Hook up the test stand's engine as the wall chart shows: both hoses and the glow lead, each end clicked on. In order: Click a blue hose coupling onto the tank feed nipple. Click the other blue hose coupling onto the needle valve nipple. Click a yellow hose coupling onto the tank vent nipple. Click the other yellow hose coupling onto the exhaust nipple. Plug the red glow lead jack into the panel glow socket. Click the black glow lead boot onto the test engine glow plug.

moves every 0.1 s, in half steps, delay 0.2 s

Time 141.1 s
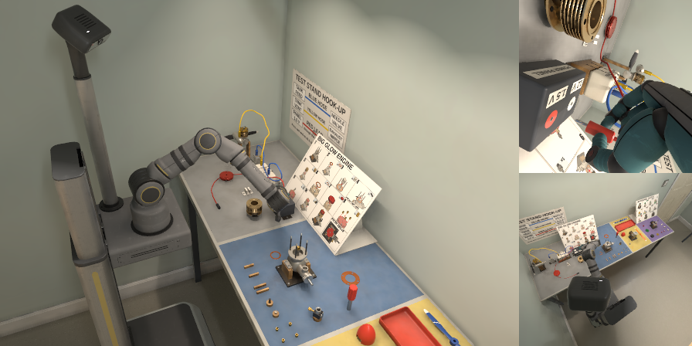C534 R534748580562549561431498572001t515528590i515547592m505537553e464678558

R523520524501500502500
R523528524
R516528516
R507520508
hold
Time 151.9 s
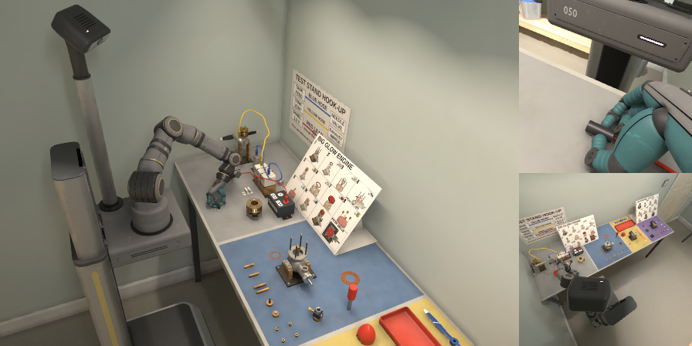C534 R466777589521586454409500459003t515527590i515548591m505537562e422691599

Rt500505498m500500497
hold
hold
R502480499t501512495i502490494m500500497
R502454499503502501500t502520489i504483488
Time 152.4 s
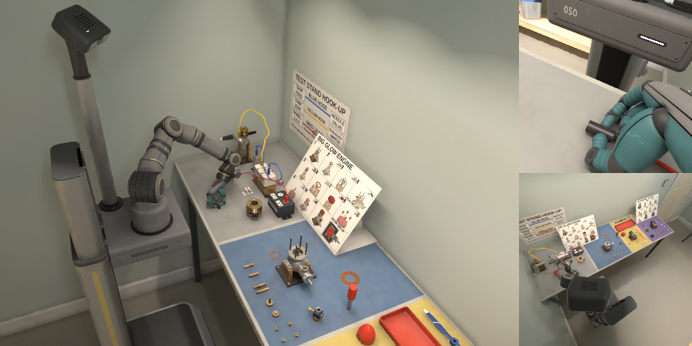C534 R466777589521586454409500459002t515527589i516547591m505537557e422691599

R499428503510504501500t503522486i505481485
R498414508517508502500t502518490i504484489m500500498
R496412514528512500500t502514493i503486492m500500498
R496414521537516500500t501511495i502489494
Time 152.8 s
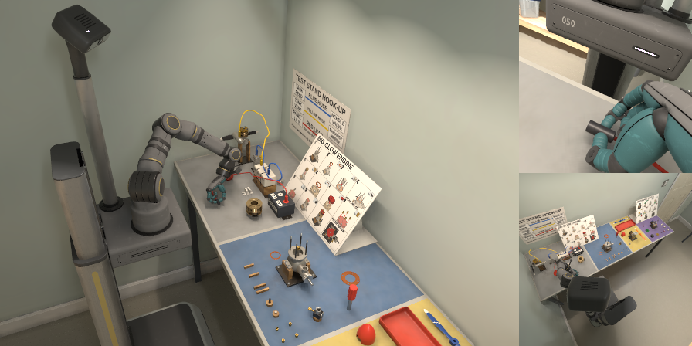C534 R466770590520588456408501460001t515529590i516547591m505537555e421687597

R494418522544518501500m500501499
R493420525547518501500t501511494
R494424522547518501500
R494428522548518503500
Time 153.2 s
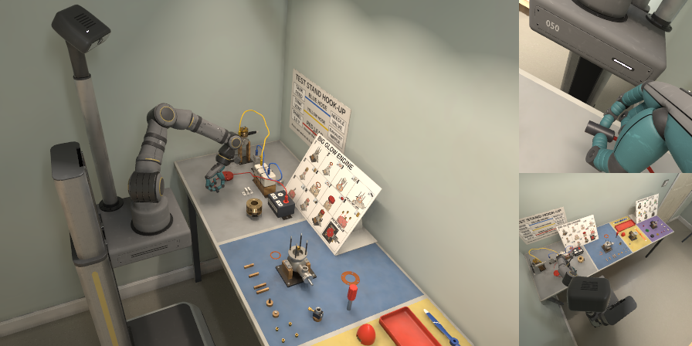C534 R465756594517595474405509469001t515528590i517547592m505537553e419674590

R494432522547518501500
R494434522547518501500
R494434522547518501500
R494434522548518503500
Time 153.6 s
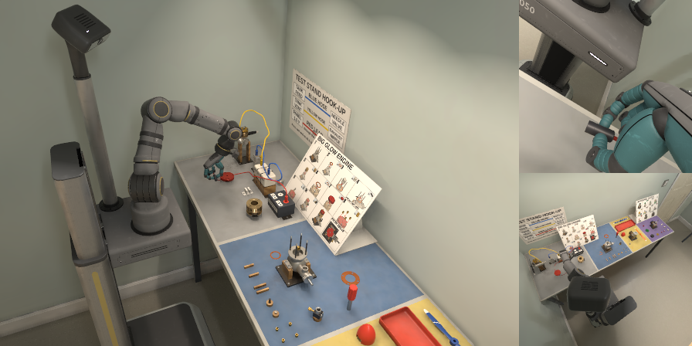C534 R464744598515599499403515482001t515528590i517547592m505538553e418661579

R492432523548518503500
R493432525548518503500t502513493i501487492
R491432525548518500500t502512494i500489493
R492432527548518500500t502513493i501487492
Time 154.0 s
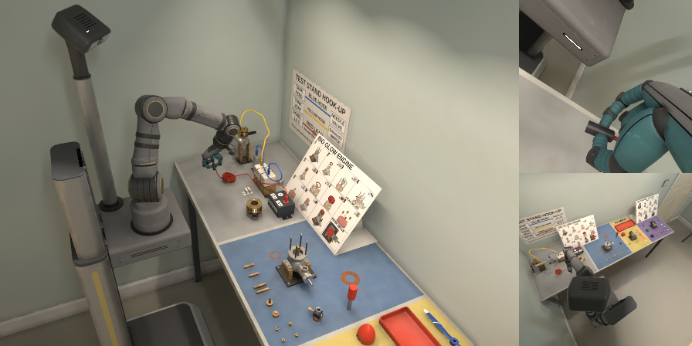C534 R462733603516596523401517497001t515528590i517547592m505538553e417653565

R492430530548518500500i501488493
R490426531548518500500t503513493i501488492
R489424534548518500500t503512494i501489493e524498372
R488420536548518500500t503513493i502488493e524508379
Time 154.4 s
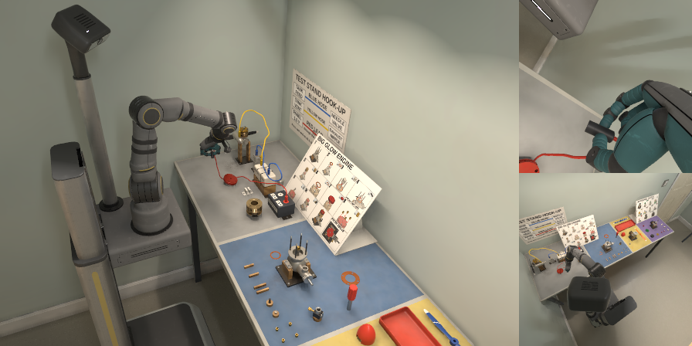C534 R461722609519586547402516511001t515528590i517547592m505538553e418647548

R487416542548518503500t502516491i503486491e521514394
R485412547548518503500t502518489i504484489e516518411
R484408553548520503500t502520488i504482487
R482404561547522501500t503522485i505480484
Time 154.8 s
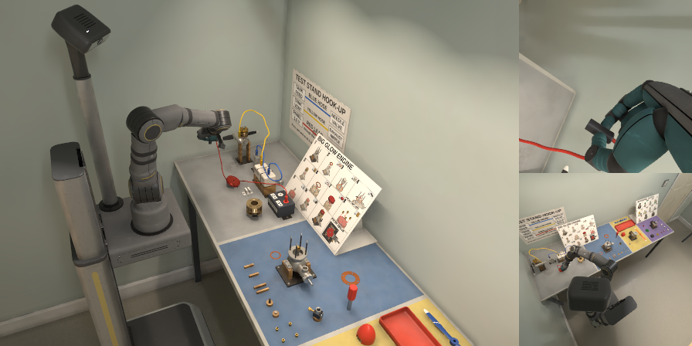C534 R459708616525571566404511525001t516529590i516547591m505538553e421648528

R478400572545524502500t503524483i505479482
R474400584540524502500
R470412602534528504500e510500510
R470432613527532503500e507492537
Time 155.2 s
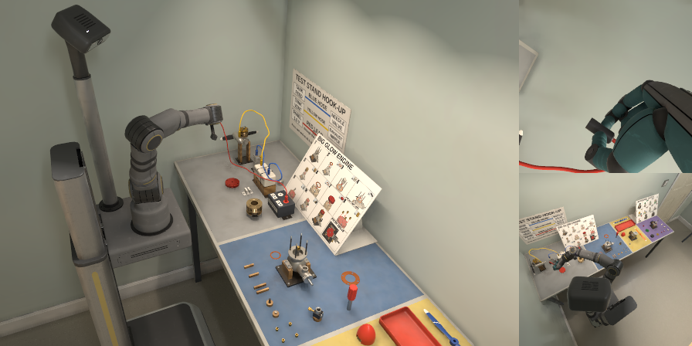C534 R456692627533553578408501539000t516529590i516547591m505538553e423650518

R471476624513536502500e498484570
R477520623500542500500
R488558613490544499500
R501576596485548497500
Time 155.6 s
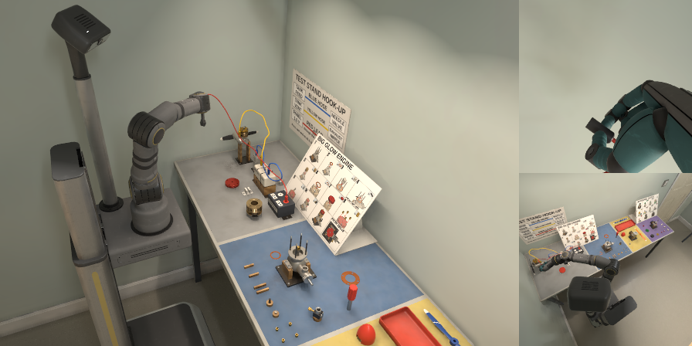C534 R452682645547544577416494554000t516530590i516547591m505538553e423649523

R516582581484548495500
R529580568484548493500
R541572560488548491500
R551564554490550490500
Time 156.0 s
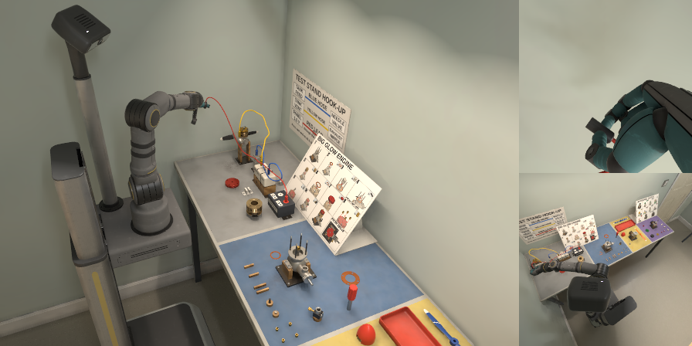C534 R452694661565549558433500575000t516530590i516547591m505538553e417647541

R559556547491550489500e437540611
R564548544496550489500e446548608
R567540542499550489500e458556601
R571534540500550488500e476560596
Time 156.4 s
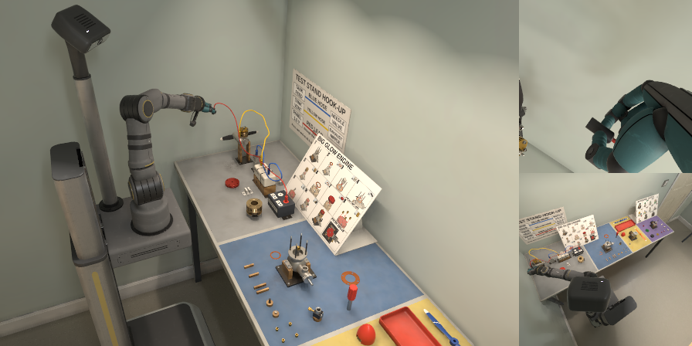C534 R461705669581548535457508590000t516530590i516547591m505538553e407650560

R573534537503548489500e491564590
R572532535505548493500e504564585
R569530532509544495500
R565528530511542499500
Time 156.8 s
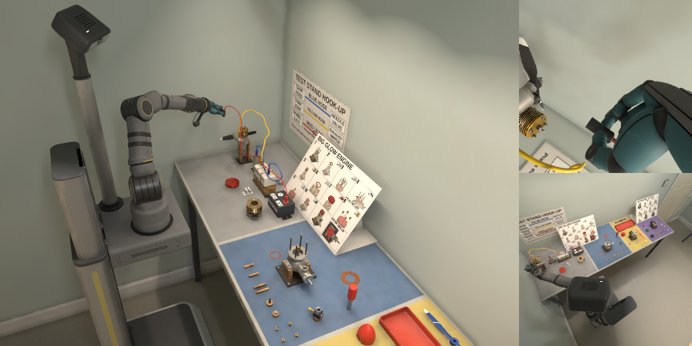C534 R472710674590543511484509598000t516530590i516547591m505538553e403659575

R561526527513538499500
R557522523513536499500
R548518519511530499500
R537514513509524500500t502521485i505479483
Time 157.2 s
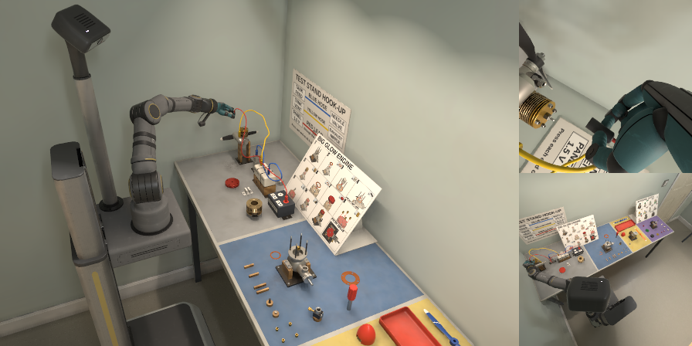C534 R483714679590542491508503600000t516530590i516547591m505538553e406669587

R525510507t501518488i504482487m500500499
Rt500514492i503486491m500501498
Rt500510494i502489493m500501499
hold
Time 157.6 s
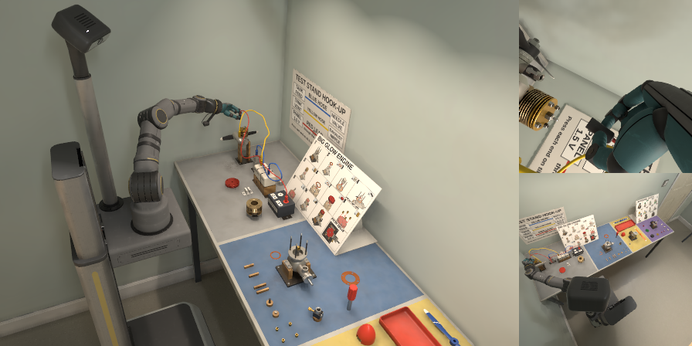C534 R488717681589543482521499598000t516530590i516547592m505538552e410678593

R502498499m500500501
hold
hold
hold
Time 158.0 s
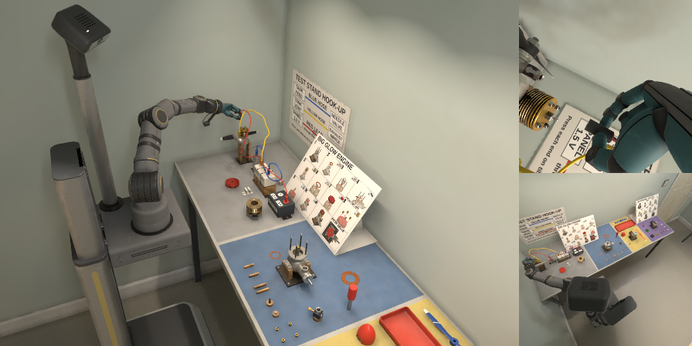C534 R488717681589543482521498598002t515528590i517547592m505539552e410678594

hold
R511506496501500493500
R519514494501502486500
R526522492504502482500
R524522493503500480500
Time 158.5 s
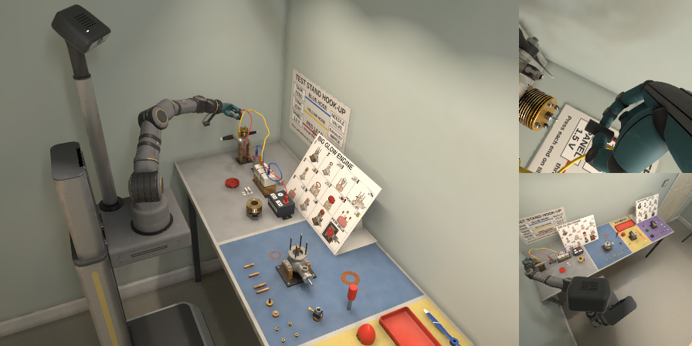C534 R489717681589542482521498598002t515528590i517547592m505539552e410678594

R519524494503500485500
R511524496
R505518497
hold
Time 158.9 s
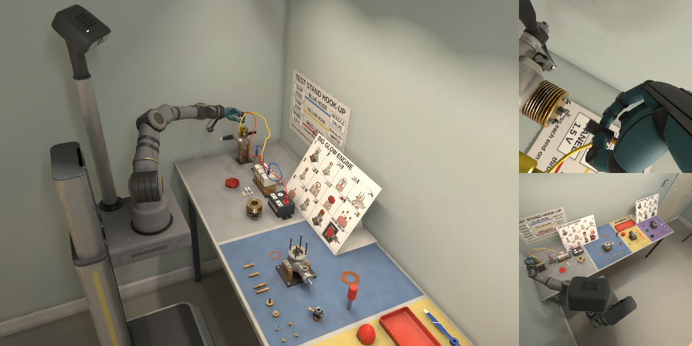C534 R492720680593533482521495598002t515528590i517547592m505539552e407684596

hold
hold
hold
R502500499
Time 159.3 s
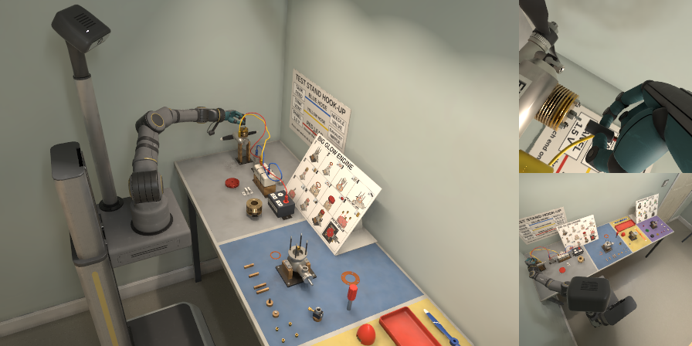C534 R493723680593531482521494598002t515528590i517547592m505539552e406686597

R502502499503500501500
R502504499505500502500
R502506499505500502500
R501508497505500502500t502512494m500499501
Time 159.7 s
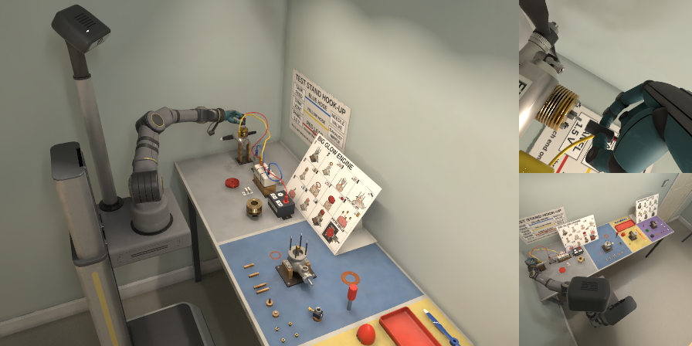C534 R493723680593532482521494598002t515528590i517547592m505539552e406686597

R503510496
R501512497504500500500
R501512497504500500500
R501514497506500499500t503515492i501487491
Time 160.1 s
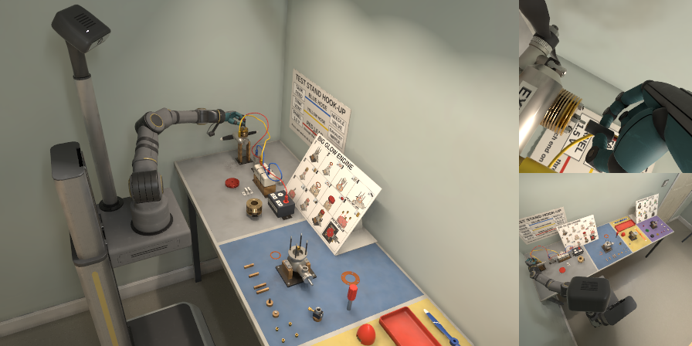C534 R493724680593533483521491597001t515528590i517547592m505538553e405687598

R501516497506500499500t504517490i502484489
R503518496508500498500t504519488i502483487
R503520496506500499500t505521486i504481486
R503524498506500499500t505523484i505480484
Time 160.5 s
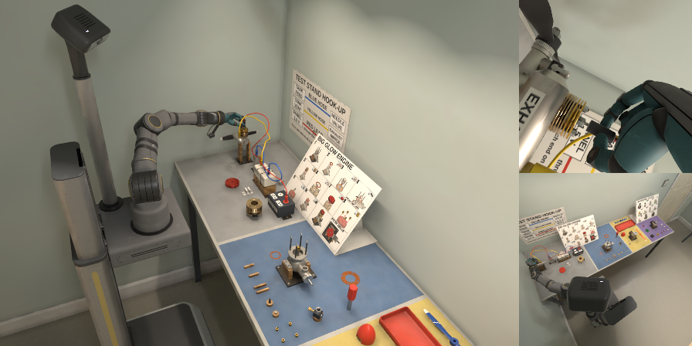C534 R493726680593532484521488597001t514529590i516547591m505538553e404689598

R502526499i505479483
R502526499503500501500t506523484
R502524499t505523485i506478482
hold
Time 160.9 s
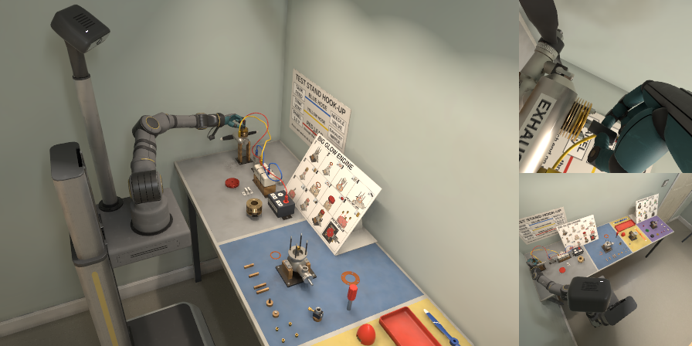C534 R493727679594532485521484596000t513530589i515547591m505538553e402691599

hold
hold
R503518498
hold
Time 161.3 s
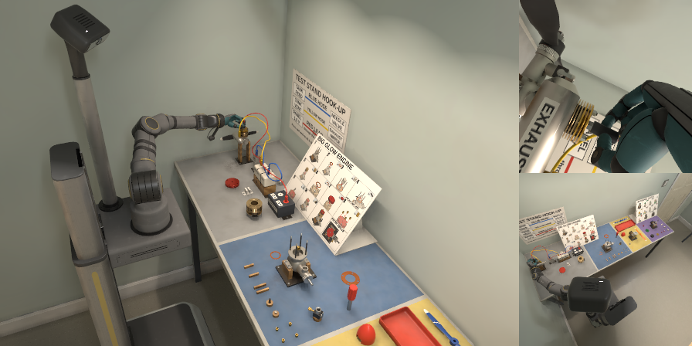C534 R493728679594532485521483596000t511531589i515548592m505538553e401692599

hold
R503512498
R503506498
R503500498
R503496498t507521486i506478482
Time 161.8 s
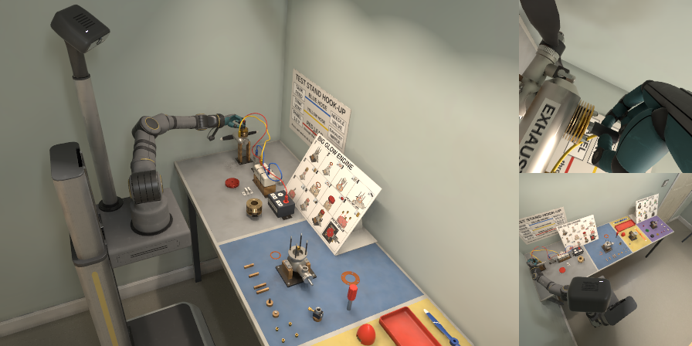C534 R493728680594532485521483596000t511531589i515548592m505538553e401692599

R503494498t503511494i502488493
Rt499500499i500500501
Rt499499499i500501500
Rt499499500i499502500
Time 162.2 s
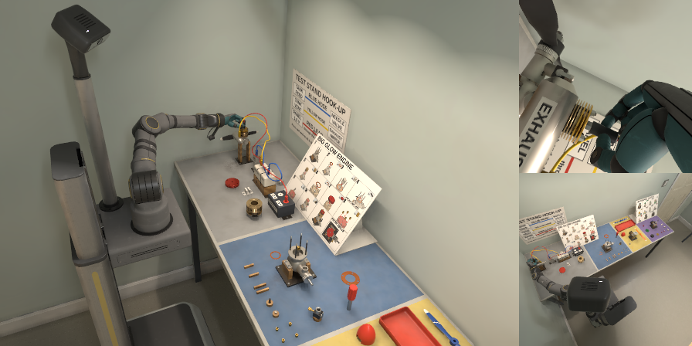C534 R493727680593533485521483596000t512530590i516547592m505538553e401691599

Rt499498500i499502499
Rt499497500i499503500
Rt501491500i498509499m500499504
Rt502492502i498511499m500500505
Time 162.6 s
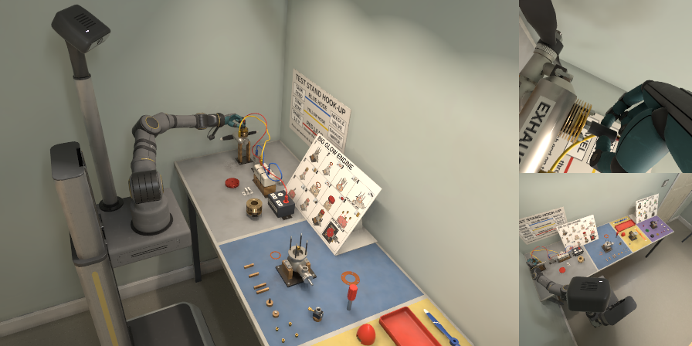C534 R493727680593532485521483596003t511528589i516550592m505538553e401691599

Rt503494501i499507499m500500505
Rt502498501i500502500m500500505
R485494502m500500504
R462484505t501499500i500501500m500499504
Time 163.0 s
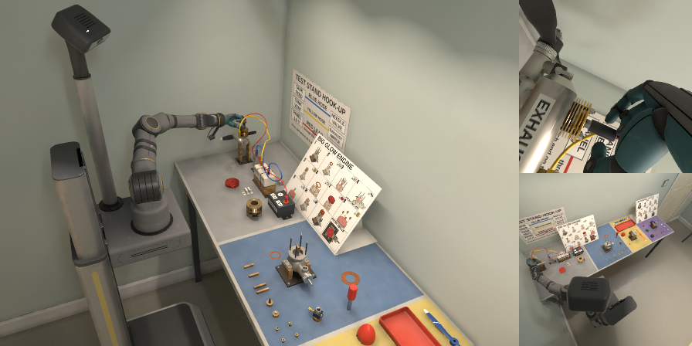C534 R493727679593532485521483596016t512520591i514560591m505537557e401691599

R436474501500502504500t500493500i499506500m500500502
R421468490501506513500t499488501i498511501
R424470467504510523500i499510501
R437478441505516534500
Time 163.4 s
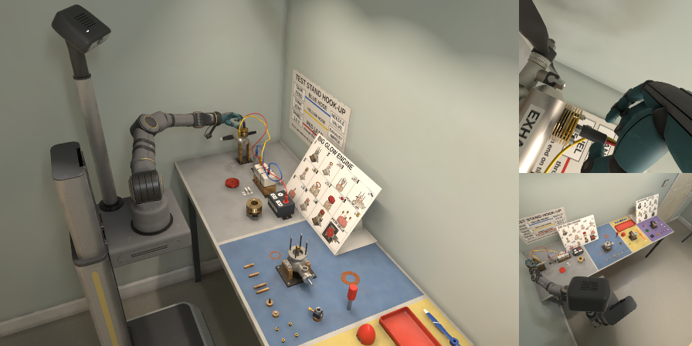C534 R488725680593533485521483596018t514518591i514561591m505536562e399689597

R452486424507520542500
R460492412508522546500
R463494410510522547500
R462494409512522546500
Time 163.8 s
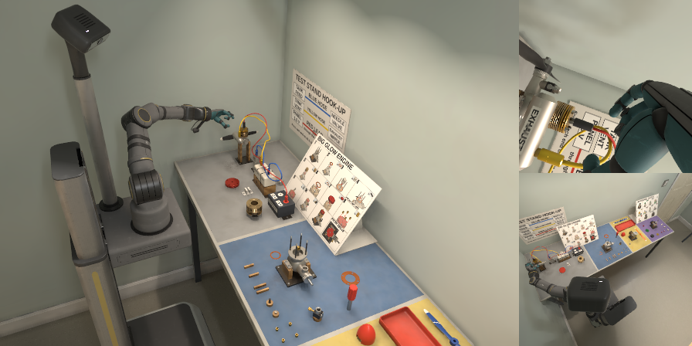C534 R476722673586548480530485594033t513508592i513571592m505537562e396676590

R467496408515522547500
R470498407517522546500i500500501
R478506404516524544500t500495506i500506507
R485514400517526543500t501491511i500511513
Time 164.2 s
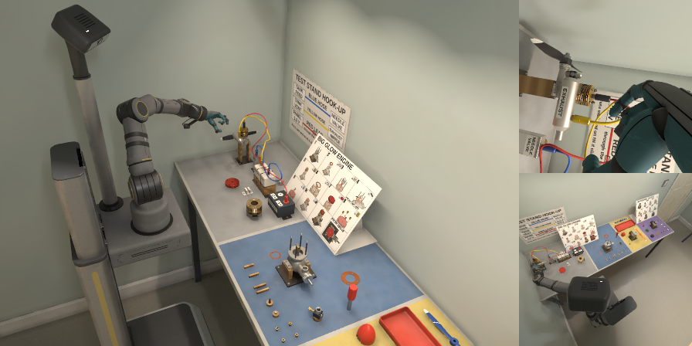C534 R470721658568569475545488589033t512508592i513571592m505537562e397663578

R498526398518530540500t501487512i500513511
R509536394520532539500
R522548391519534538500t500494503
R531556388520534535500t499498500
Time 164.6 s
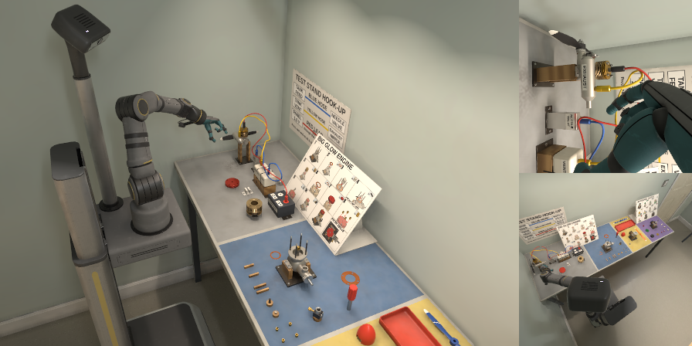C534 R466724643546585475558492581048t513499602i512583604m505537562e402653565

R536560393519534530500
R534560398518532529500
R530552414515526523500
R524540433513520518500
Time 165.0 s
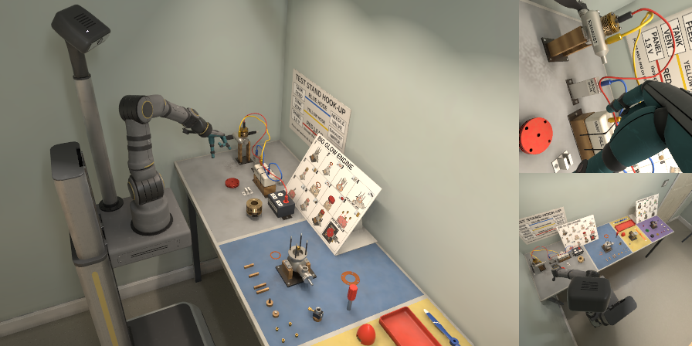C534 R469733625524595479574496567055t513493604i513585605m505537562e409649555

R517526456509514511500
R510514476
R505506488
hold
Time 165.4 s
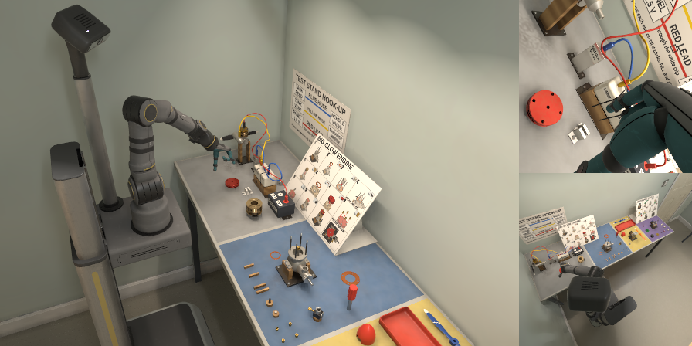C534 R473740613511598485582500557055t512493604i513585605m505537562e413647550

hold
hold
R505506504506506503500t500497499i500503499
R509516511513512507500t500496499i500504499
R513526515520518512500
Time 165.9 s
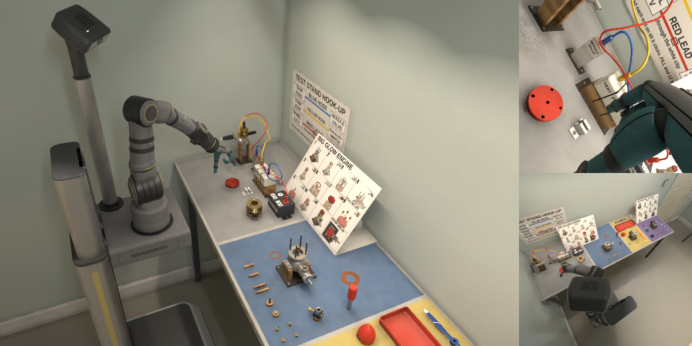C534 R473741612509598485583500556055t512493604i513585605m505537562e413647550

R515532519523520512500
R515534519526522513500
R516536521527524515500
R516536521528524514500
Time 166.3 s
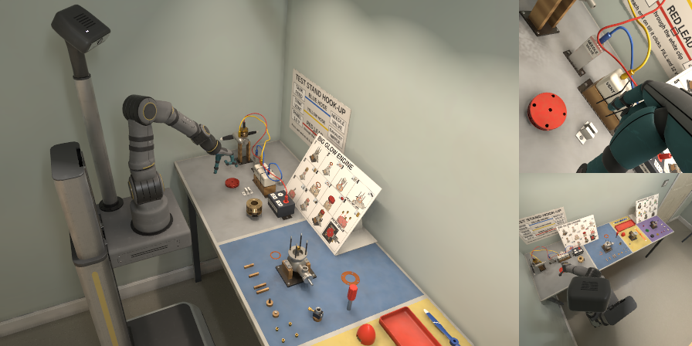C534 R474744615504600494587500549061t512490603i513589604m505537562e412649555

R516536521528524514500
R514536522529524511500
R514538520530524508500
R514538520530524508500
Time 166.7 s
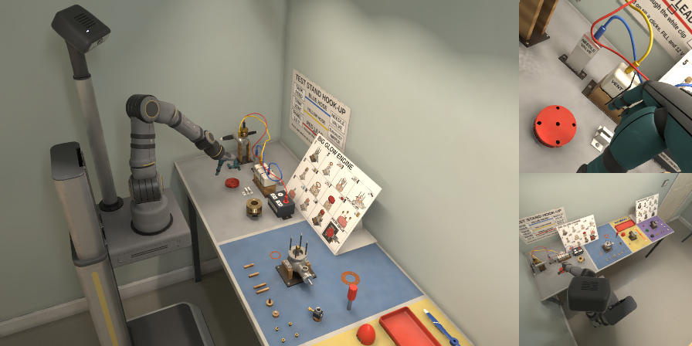C534 R476750619496600509593500537061t512489603i513589604m505537562e412651563

R514538520530524508500
R514536520529524507500
R513534518528522505500
R511528515523520503500
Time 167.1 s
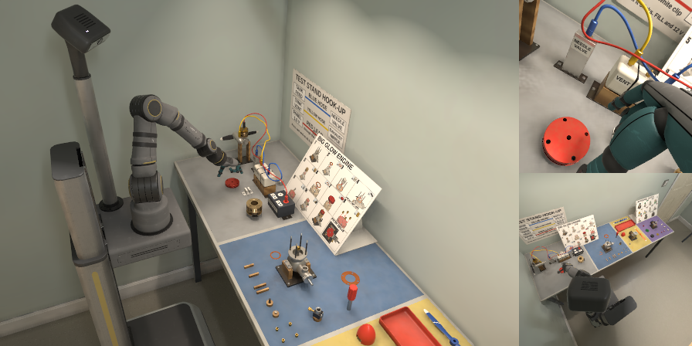C534 R478757623493596526597500524061t512489603i513589604m505537562e412655571

R508522509518514504500
R506512506
R504506503507504501500
hold
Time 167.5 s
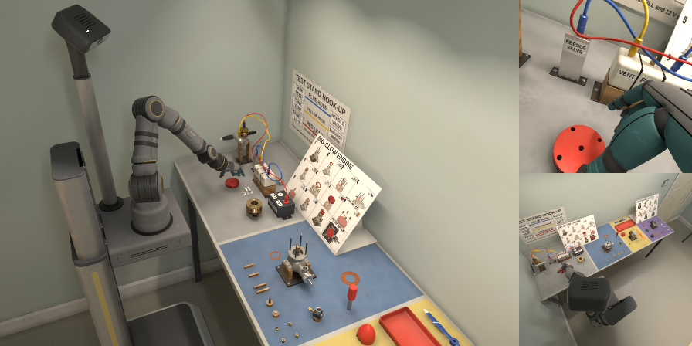C534 R480762626495592540599500512061t512489603i513589604m505537562e412660578

hold
hold
R500514500t500503501i500497501
R500530504
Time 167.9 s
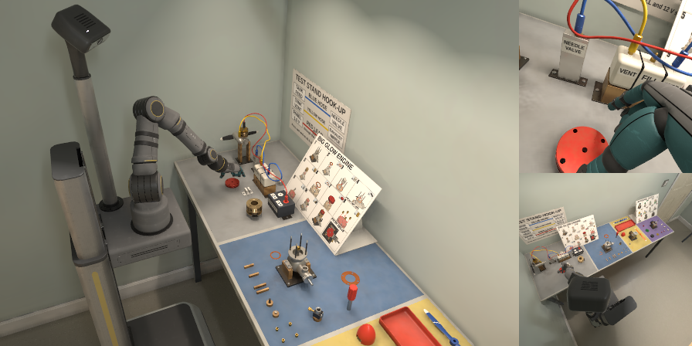C534 R480762627495590542599500511061t512489603i513589604m505537562e412661579

R499542507i500498501
R498544505
R499540503
R500532500
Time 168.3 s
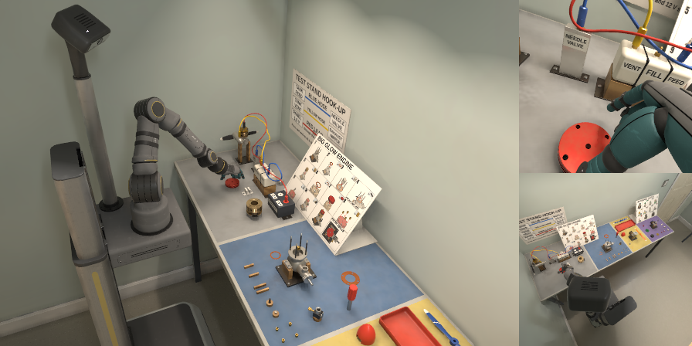C534 R480766627495590542599500510057t513492604i513587605m505537562e412664582

R502520499
R502510499
hold
Rt500503501i500497501
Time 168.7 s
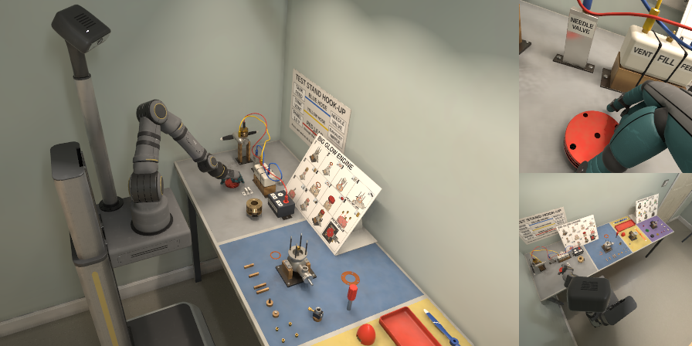C534 R480772628495590542599500511057t512492604i513586605m505537562e412668586

Rt500507499i500492497
Rt500510495i500488491
Rt500511490i500489489
Rt500510487i500491488
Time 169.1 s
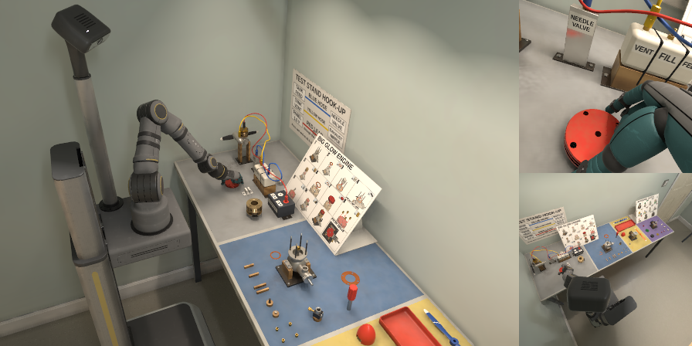C534 R480772628495590542599500511049t513497605i513580605m505537562e412668587

Rt501510496i500497501
Rt501510506i501490506m500500498
Rt500513509i502481505m500500497
Rt500515506i503476500
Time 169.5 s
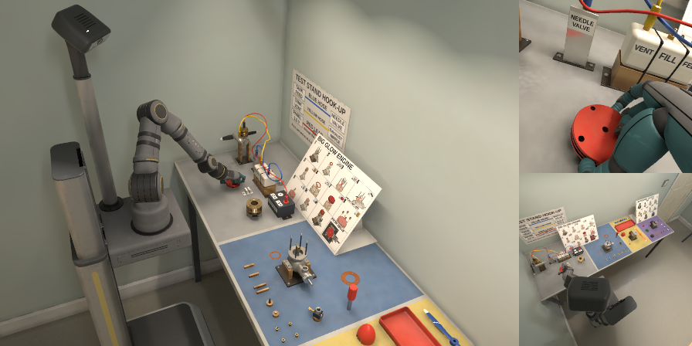C534 R480772628495590542599500511039t514506596i512578596m505537562e412669587

R502494499t500520500i502478494m500500497
R502492499t501523496i502481494m500500497
R502488499
R501488497i502483496m500500497
